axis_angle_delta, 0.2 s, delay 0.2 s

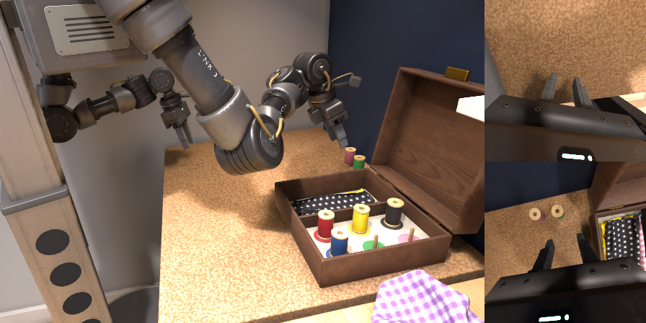R 575 -248 123, 36 -14 -92, -35 -94 1, 44. L 304 127 72, 18 -16 -97, -67 -74 0, 31. Camera -60 -784 461, 47 76 -44, 83 -55 -6

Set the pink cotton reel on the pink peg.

right position: 8.0 3.5 -1.9; rotation: 0.26 0.22 0.94 2.9
left position: 0.0 0.0 0.0; rotation: -0.49 0.31 0.82 0.1
